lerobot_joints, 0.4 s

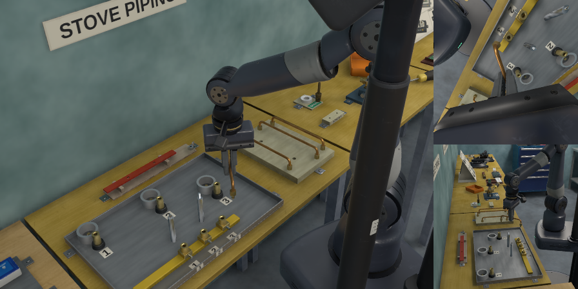R joints -39 11 104 0 65 60, 319 211 136, 0 0 -100, 35 94 0, 5. Torso joints 463. Base. Camera -467 599 842, 74 -34 -59, -45 -89 -5
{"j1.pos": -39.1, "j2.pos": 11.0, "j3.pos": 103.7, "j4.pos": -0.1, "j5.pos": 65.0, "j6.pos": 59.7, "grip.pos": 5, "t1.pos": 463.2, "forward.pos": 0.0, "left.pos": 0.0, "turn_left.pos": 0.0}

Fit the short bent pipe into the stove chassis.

{"j1.pos": -39.7, "j2.pos": 12.2, "j3.pos": 103.6, "j4.pos": 0.0, "j5.pos": 63.9, "j6.pos": 60.1, "grip.pos": 0, "t1.pos": 463.2, "forward.pos": -0.1, "left.pos": -0.2, "turn_left.pos": 0.0}
